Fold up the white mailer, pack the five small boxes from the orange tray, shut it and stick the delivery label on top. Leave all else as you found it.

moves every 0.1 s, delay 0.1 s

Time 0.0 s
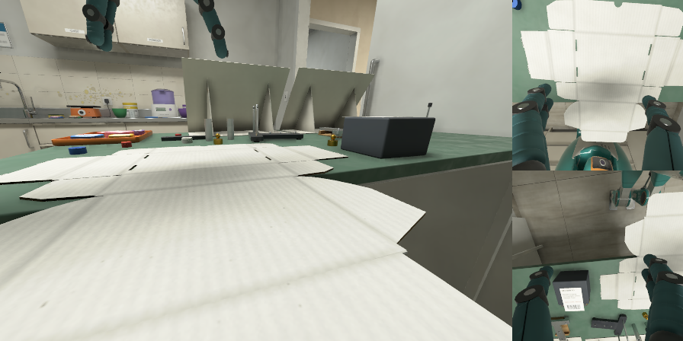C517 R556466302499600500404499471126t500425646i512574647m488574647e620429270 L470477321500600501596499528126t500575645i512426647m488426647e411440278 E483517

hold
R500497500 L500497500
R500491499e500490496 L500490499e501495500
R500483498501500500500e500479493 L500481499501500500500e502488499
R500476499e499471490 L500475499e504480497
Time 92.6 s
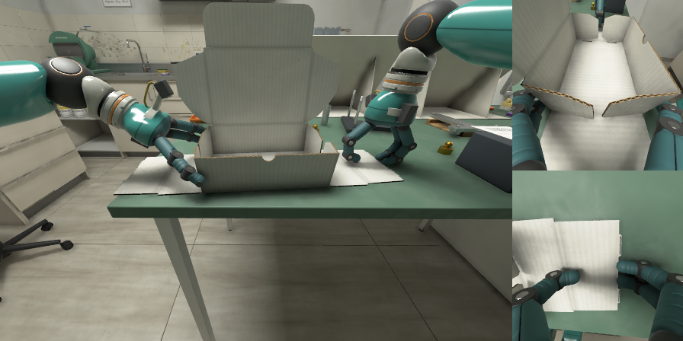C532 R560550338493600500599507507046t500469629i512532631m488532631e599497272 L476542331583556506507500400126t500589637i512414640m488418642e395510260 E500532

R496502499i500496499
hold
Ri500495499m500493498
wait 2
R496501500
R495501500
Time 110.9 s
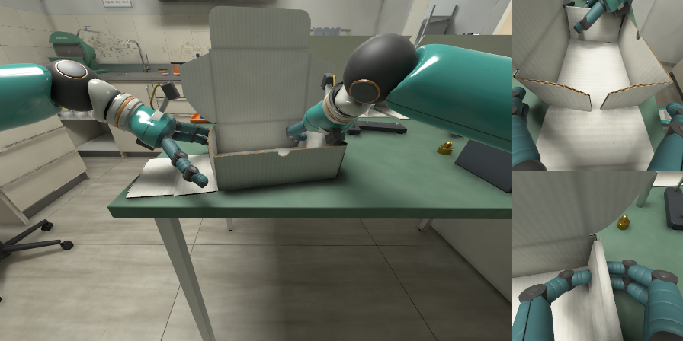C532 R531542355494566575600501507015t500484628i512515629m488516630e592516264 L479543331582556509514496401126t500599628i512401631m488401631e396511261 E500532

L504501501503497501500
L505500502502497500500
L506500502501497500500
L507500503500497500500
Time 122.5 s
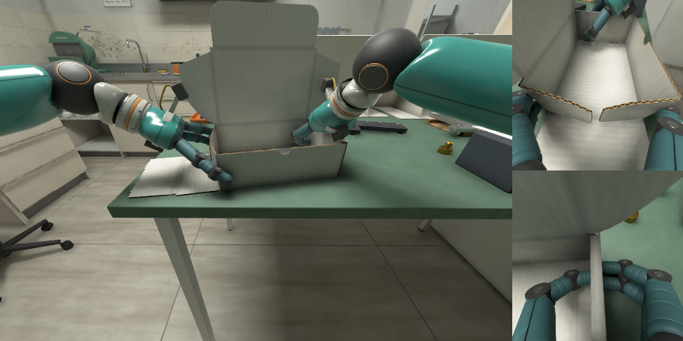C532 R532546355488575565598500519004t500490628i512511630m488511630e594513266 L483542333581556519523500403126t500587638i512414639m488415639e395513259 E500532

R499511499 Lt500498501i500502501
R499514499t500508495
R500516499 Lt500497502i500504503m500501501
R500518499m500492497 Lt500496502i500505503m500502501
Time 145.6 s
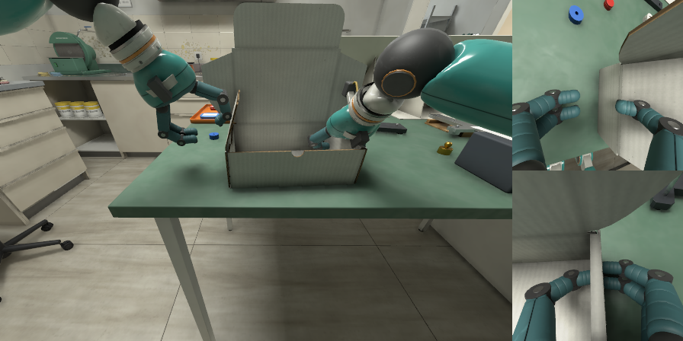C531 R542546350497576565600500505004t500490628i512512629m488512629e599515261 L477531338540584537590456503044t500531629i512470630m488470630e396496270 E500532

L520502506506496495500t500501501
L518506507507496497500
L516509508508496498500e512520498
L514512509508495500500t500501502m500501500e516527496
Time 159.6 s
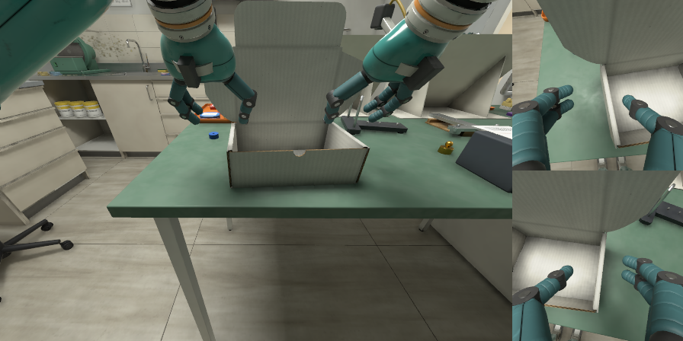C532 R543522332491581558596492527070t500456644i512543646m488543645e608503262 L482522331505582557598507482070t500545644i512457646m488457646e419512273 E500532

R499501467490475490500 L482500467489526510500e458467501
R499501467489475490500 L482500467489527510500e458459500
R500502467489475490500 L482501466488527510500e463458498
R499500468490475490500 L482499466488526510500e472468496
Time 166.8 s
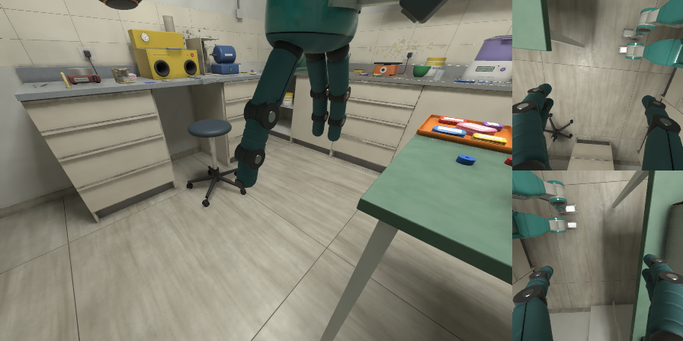C532 R571521237501600500572500569126t500425645i512574647m488574647e609477173 L511521296500600503430502428126t500575646i512426647m488426647e451474337 E546532

B500505500
B500512500
B500520500
L497500503500500500500 B500527500
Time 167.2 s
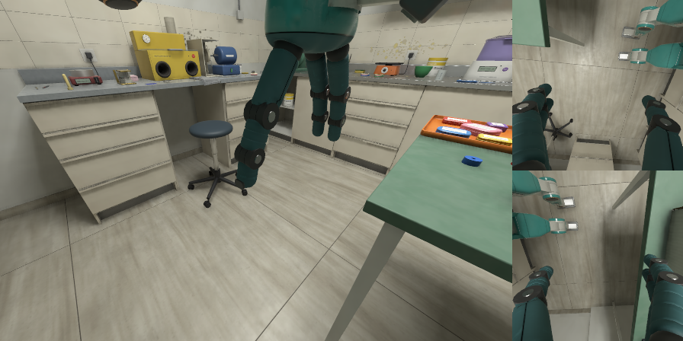C531 R570521237500600500572500569126t500425645i512574647m488574647e608477174 L511520296499600504430502428126t500575646i512426647m488426647e450474337 E546532

B500531500
B500532500
B500531500
B500528500
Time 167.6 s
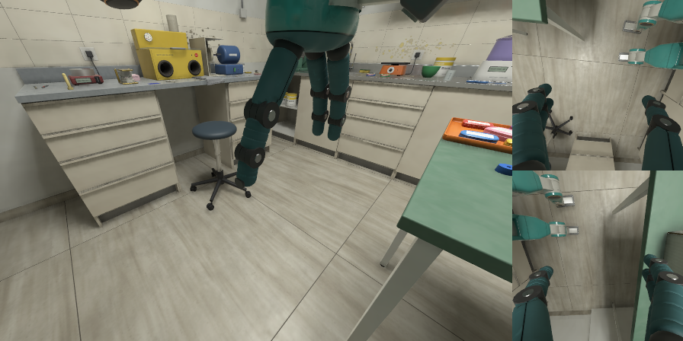C532 R571521237500600500572500569126t500425645i512574647m488574647e608477173 L511520296499600504430502428126t500575646i512426647m488426647e451473337 E546532

B500523500
B500516500
B500509500
B500503499
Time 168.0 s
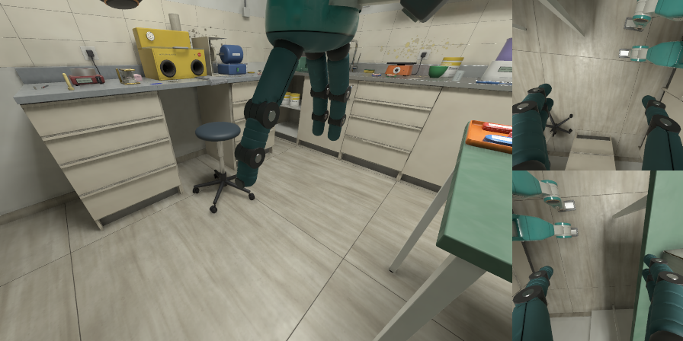C532 R571521237501600500572500569126t500425645i512574647m488574647e608477173 L511520296500600503430502428126t500575646i512426647m488426647e451473337 E546532

B500501498
B500502496
B500505493
B500508490
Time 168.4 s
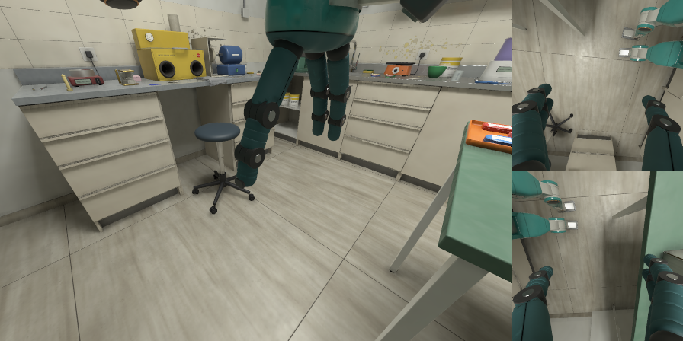C532 R570521237500600500572500569126t500425645i512574647m488574647e608477173 L511520296499600504430502428126t500575646i512426647m488426647e451473337 E546532

B500511488
B500512487
B500514484
B500515482
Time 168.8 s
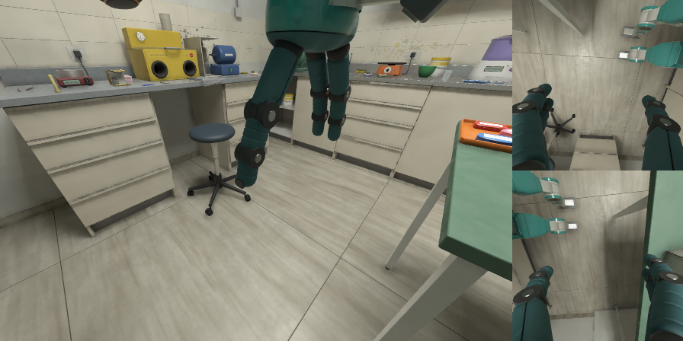C532 R571521237500600500572500569126t500425645i512574647m488574647e608477173 L511520296499600504430502428126t500575646i512426647m488426647e451473337 E546532

B501517480
B501519478
B500520475
B500522473
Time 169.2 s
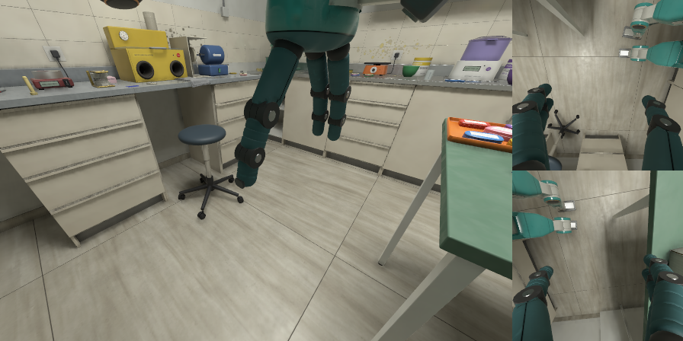C532 R571521237500600500572500569126t500425645i512574647m488574647e608477173 L511520296499600504430502428126t500575646i512426647m488426647e451473337 E546532

B501524472
B501525470
L500501501 B501526468
B501528466
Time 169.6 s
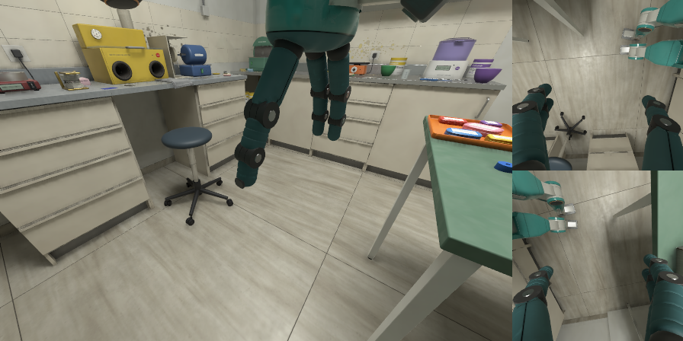C532 R571521237500600500572500569126t500425645i512574647m488574647e608477173 L511520296499600504430502428126t500575646i512426647m488426647e451473337 E546532

B501530464
B501531463
B501532462
B501533460
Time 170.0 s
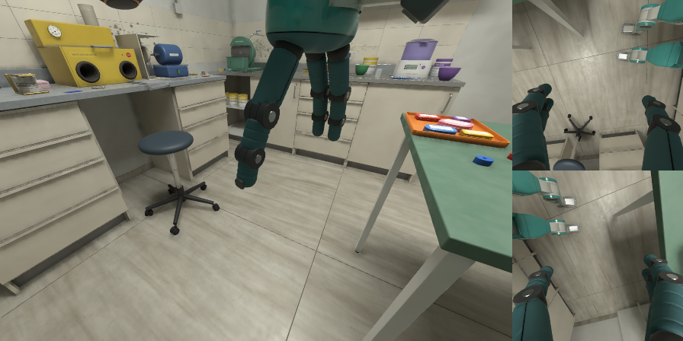C532 R571521237500600500572499569126t500425645i512574647m488574647e607477172 L511520296499600504430502428126t500575646i512426647m488426647e452473339 E546532

B501534458
B501535458
B501537457
B502537455
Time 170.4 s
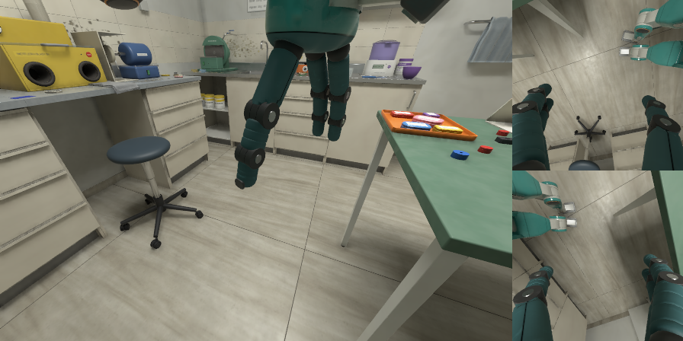C532 R571521237500600500572499569126t500425645i512574647m488574647e608477173 L511520296499600504430502428126t500575646i512426647m488426647e451473337 E546532

B502538454
B502538454
B502539454
B501539453
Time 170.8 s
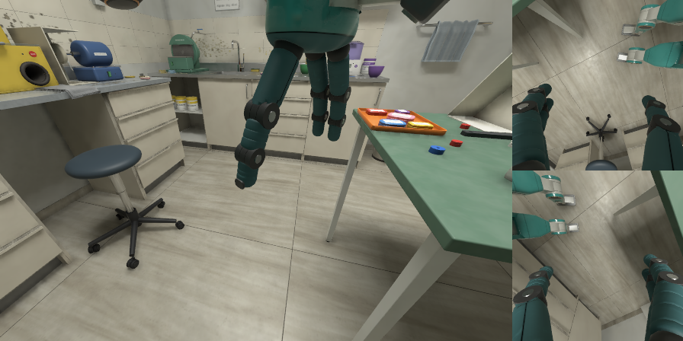C532 R571521237500600500572500569126t500425645i512574647m488574647e608477173 L511520296499600504430502428126t500575646i512426647m488426647e451473337 E546532

B501540452
B502540452
B502540452
B502540451
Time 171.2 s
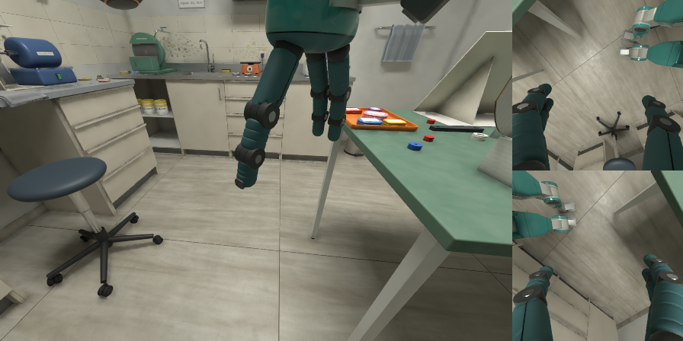C532 R571521237500600500572499569126t500425645i512574647m488574647e609477173 L511520296499600504430502428126t500575646i512426647m488426647e451474337 E546532

B502541451
B502540452
B502540452
B502540452
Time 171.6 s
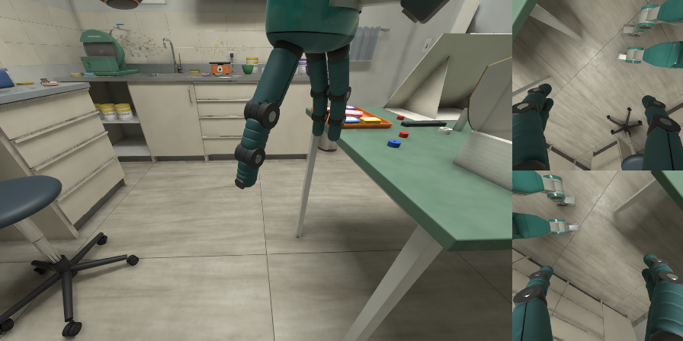C532 R571521237500600500572499569126t500425645i512574647m488574647e606477172 L511520296499600504430502428126t500575646i512426647m488426647e452473339 E546532

B501540452
B501539453
B502538454
B502537455
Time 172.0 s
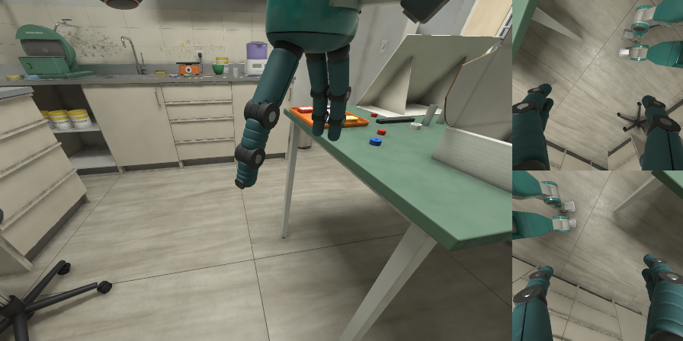C532 R571521237500600500572500569126t500425645i512574647m488574647e606477172 L511520296499600504430502428126t500575646i512426647m488426647e452473339 E546532

B501537456
B501536456
B502535457
B502534459
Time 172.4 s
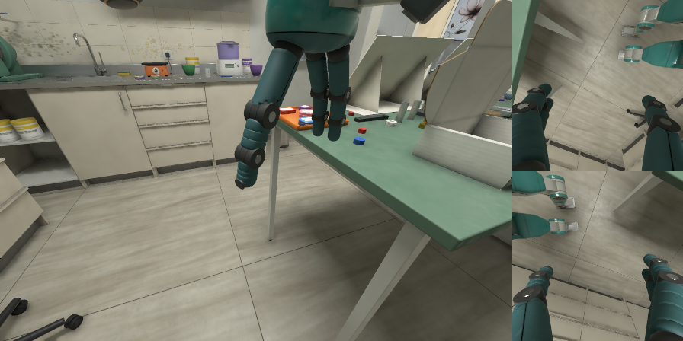C532 R571521237500600500572500569126t500425645i512574647m488574647e606477172 L511521296499600504430502428126t500575646i512426647m488426647e452473339 E546532

B501533461
B501532462
B501531463
B501530464
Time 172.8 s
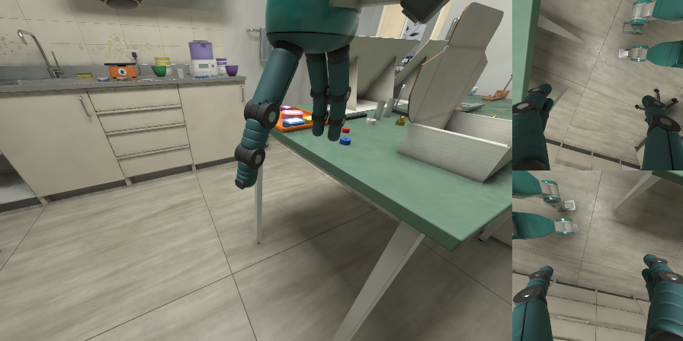C532 R571521237500600500572500569126t500425645i512574647m488574647e608477173 L511520296499600504430502428126t500575646i512426647m488426647e451473337 E546532

B501528466
B501526468
B500525470
B500524472
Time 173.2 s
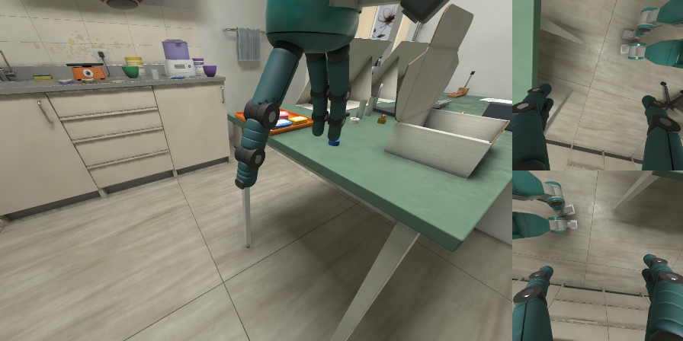C532 R571521237500600500572500569126t500425645i512574647m488574647e608477173 L511521296499600504430502428126t500575646i512426647m488426647e451473337 E546532

B500522474
B501520476
B501518478
B500517480
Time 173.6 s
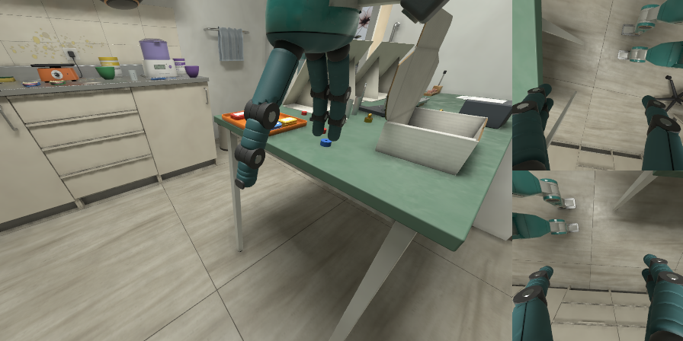C532 R571521237501600500572499569126t500425645i512574647m488574647e609477173 L511520296500600504430502428126t500575646i512426647m488426647e451473337 E546532

B500515482
B500513484
B500511486
B500509489
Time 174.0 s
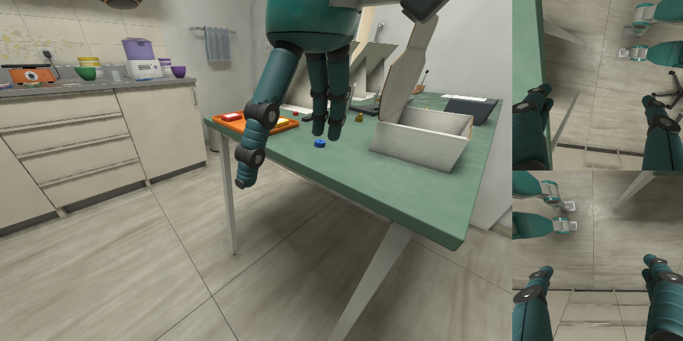C532 R571521237501600500572500569126t500425645i512574647m488574647e608477173 L511520296500600504430502428126t500575646i512426647m488426647e451473337 E546532

B500507491
B500506493
B500504496
hold
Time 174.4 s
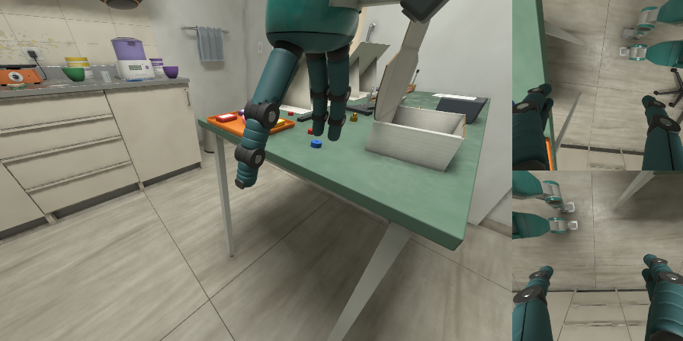C532 R571521237500600500572500569126t500425645i512574647m488574647e608477173 L511520296499600504430502428126t500575646i512426647m488426647e451473337 E546532

B500501500
B500504500
B500507500
B500510500
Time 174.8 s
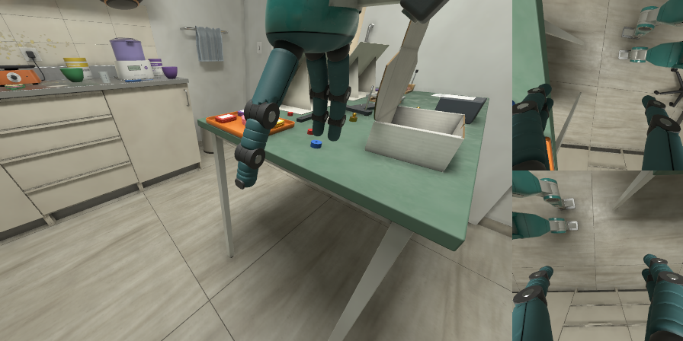C532 R570521237500600500572500569126t500425645i512574647m488574647e608477173 L511520296499600504430502428126t500575646i512426647m488426647e451473337 E546532

B500514500
B500517500
B500519500
B500521500
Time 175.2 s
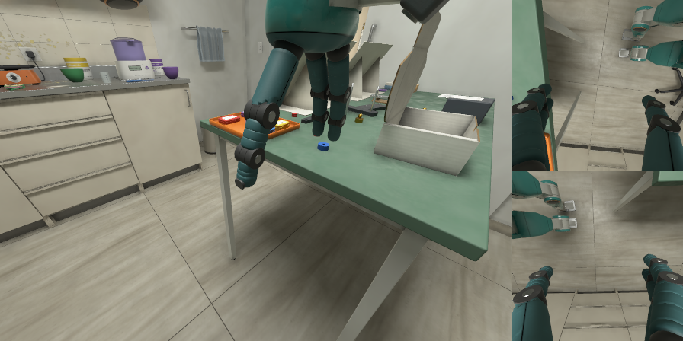C532 R571521237500600500572500569126t500425645i512574647m488574647e608477173 L511520296499600504430502428126t500575646i512426647m488426647e451473337 E546532

B500524500
B500527500
B500529500
B500531501
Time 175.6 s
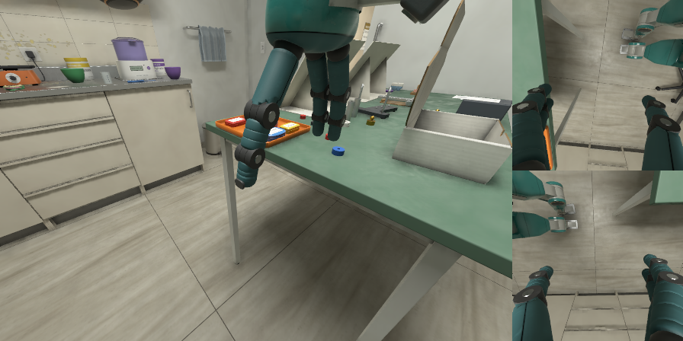C532 R571521237500600500572500569126t500425645i512574647m488574647e607477174 L511520296499600504430502428126t500575646i512426647m488426647e450473338 E546532

B500533501
B500534500
B500536500
B500537500
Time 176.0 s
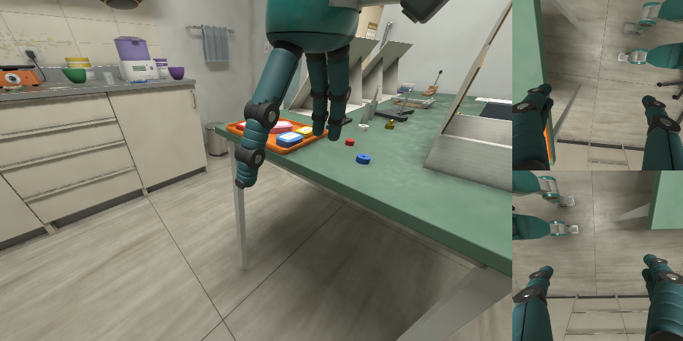C532 R571521237500600500572500569126t500425645i512574647m488574647e607477174 L511520296499600504430502428126t500575646i512426647m488426647e450473338 E546532

B500538501
B500538501
B500539500
B500539500
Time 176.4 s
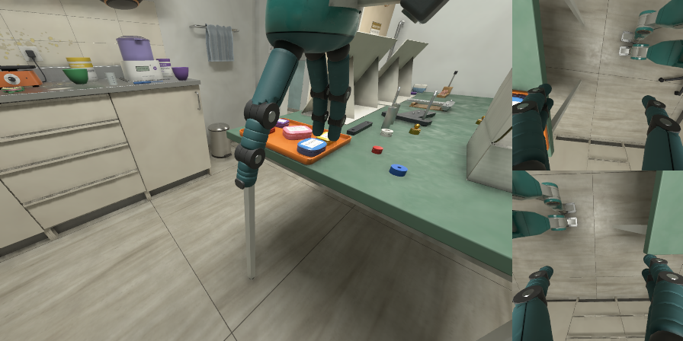C532 R571521237500600500572500569126t500425645i512574647m488574647e607477174 L511520296499600504430502428126t500575646i512426647m488426647e449473338 E546532

B500539500
B500538501
R500500500 B500538501
B500537500
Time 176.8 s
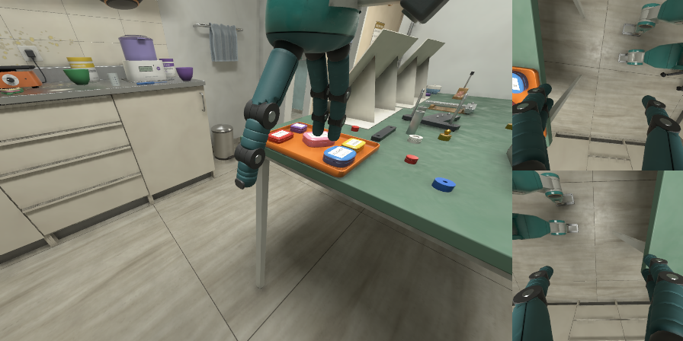C532 R571521237500600500572500569126t500425645i512574647m488574647e608477173 L511520296500600504430502428126t500575646i512426647m488426647e451473337 E546532

B500536500
B500534500
B500532501
B500531501
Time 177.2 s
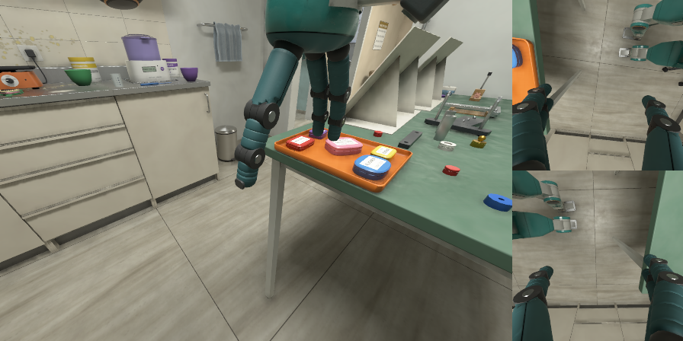C532 R570521237500600500572500569126t500425645i512574647m488574647e608477173 L511520296500600504430502428126t500575646i512426647m488426647e451473337 E546532

B500529500
B500526500
B500524500
B500522500
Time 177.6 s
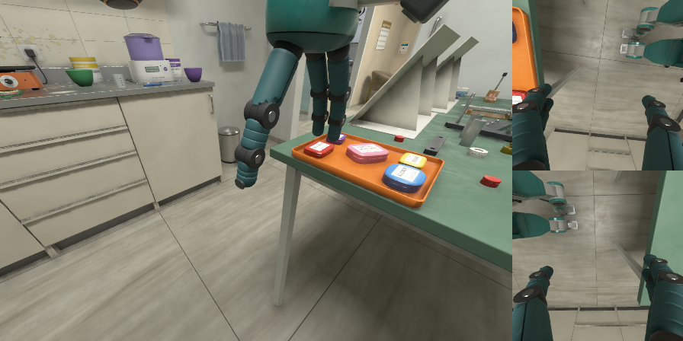C532 R570521237501600500572500569126t500425645i512574647m488574647e608477174 L511521296500600504430502428126t500575646i512426647m488426647e450473338 E546532

B500519500
B500516501
B500513500
B500510500
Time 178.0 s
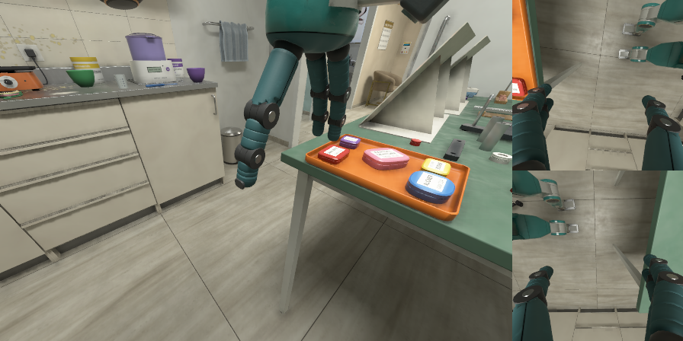C532 R570521237501600500572500569126t500425645i512574647m488574647e609477173 L511521296500600504430502428126t500575646i512426647m488426647e451473337 E546532

B500507500
hold
B501502500
B503506500
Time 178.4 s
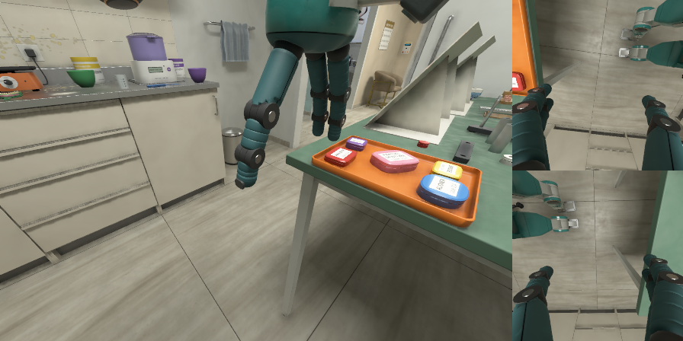C532 R570521237501600500572500569126t500425645i512574647m488574647e609477173 L511521296500600504430502428126t500575646i512426647m488426647e451473337 E546532

B507513500
B511520500
B515526500
B517530500
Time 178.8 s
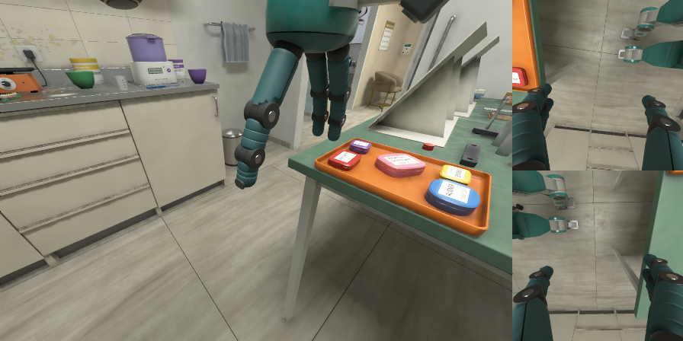C531 R570521237500600500572499569126t500425645i512574647m488574647e608477175 L511520296499600504430502428126t500575646i512426647m488426647e450474339 E546532

B518533499
B519533499
B518532500
B517530500
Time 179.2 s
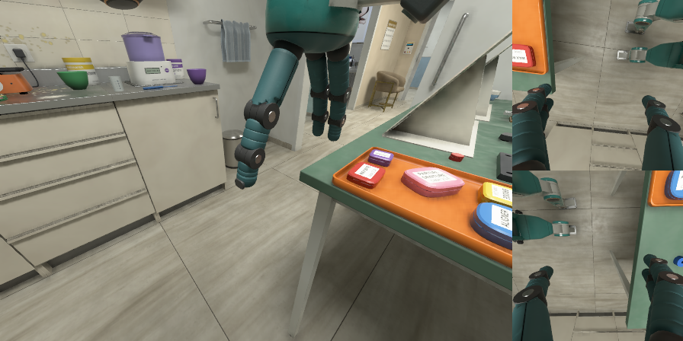C532 R570521237500600500572500569126t500425645i512574647m488574647e608477173 L511520296500600504430502428126t500575646i512426647m488426647e451473337 E546532

B514526500
B511520500
B508514500
B504507500
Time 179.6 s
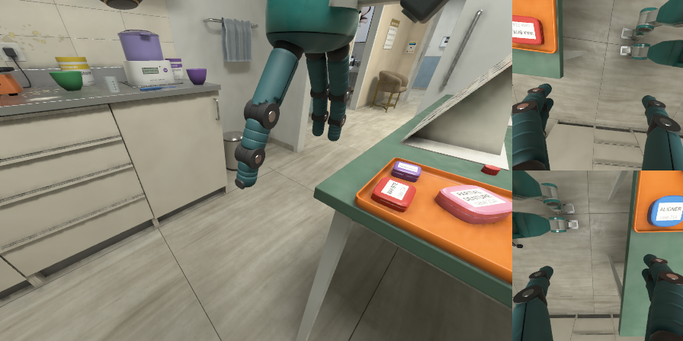C532 R570521237500600500572500569126t500425645i512574647m488574647e608477172 L511521296500600503430502428126t500575646i512426647m488426647e451473336 E546532

hold
hold
hold
hold
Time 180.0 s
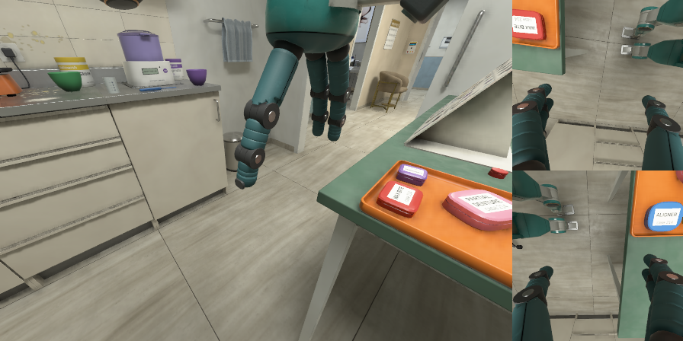C532 R570521237500600500572500569126t500425645i512574647m488574647e608477173 L511521296500600504430502428126t500575646i512426647m488426647e451473337 E546532

hold
hold
hold
E497500
E480500
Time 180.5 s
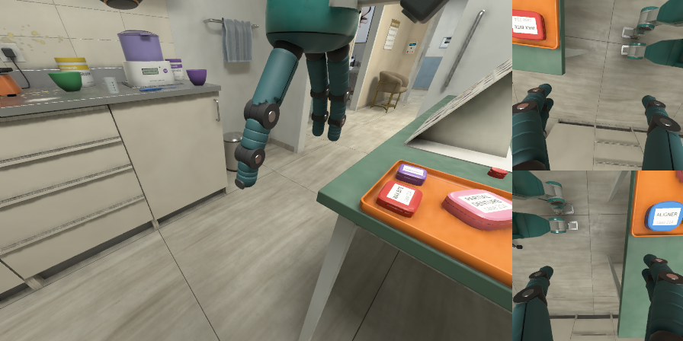C532 R570521237500600500572500569126t500425645i512574647m488574647e608477173 L511520296499600504430502428126t500575646i512426647m488426647e451473337 E546532

E450500
E416500
E388500
E376500
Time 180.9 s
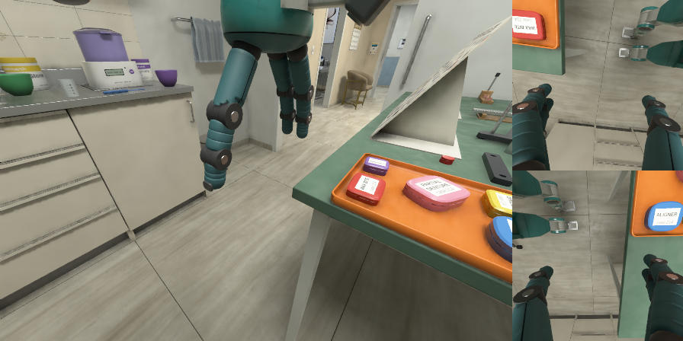C532 R568521249500600500559500581126t500425645i512574647m488574647e616477193 L499520297499600504444502417126t500575646i512426647m488426647e433473327 E536532

E380500
E402500
E436500
hold
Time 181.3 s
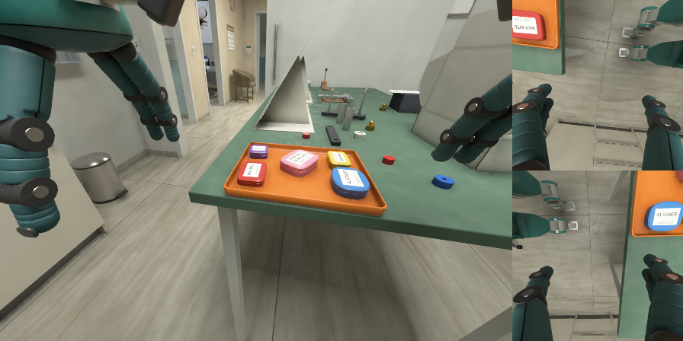C532 R548521280500600500512500599126t500425645i512574647m488574647e618477254 L464520287497600503492502400126t500575646i512426647m488426647e392473281 E506532

hold
hold
hold
hold
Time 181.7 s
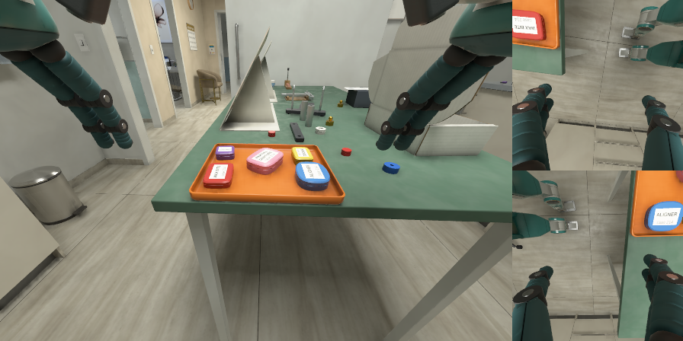C532 R541521285500600500501500600126t500425645i512574647m488574647e614477267 L458520283497600502503502400126t500575646i512426647m488426647e387473268 E500532

hold
L504501511t500498500i500503500m500503500
L509503523t500489500i500511500m500511500
L513504534500499499500t500488500i500512500m500512500
L515505541t500489500i500511500m500511500
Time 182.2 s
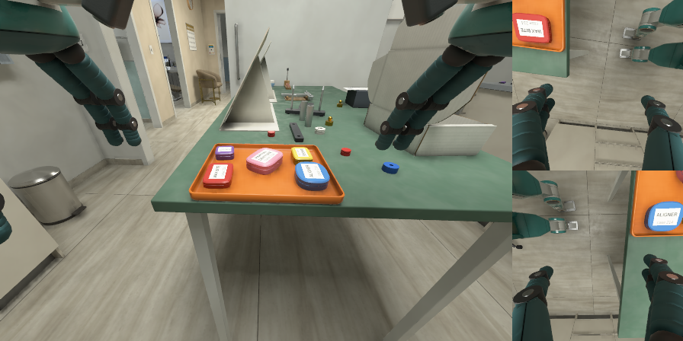C532 R541521285500600500501500600126t500425645i512574647m488574647e614477267 L460521288497600502503502400124t500572646i512430647m488430647e389474270 E500532

L517505545500499499500t500492500i500511500m500511500
L518505546t500494500i500511500m500511500
L518506545500499500500t500495500i500511500m500511500
L517506546t500494500i500511500m500511500
